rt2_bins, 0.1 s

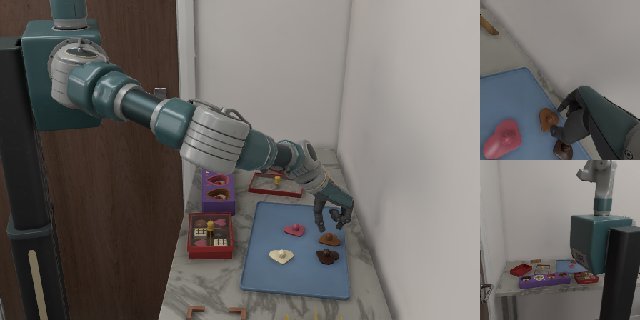R 608 -241 50, 0 -1 -100, 100 -1 0, 17, tips 15 24 125, 15 69 125, 7 43 74, -10 40 66, -21 39 60. Base. Camera 97 -1210 716, 25 87 -42, 96 -27 1

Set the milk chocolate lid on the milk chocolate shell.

0 128 129 126 128 128 128 210 128 128 128 128 128 128 128 128 128 128 128 128 128 128 128 128 128 128
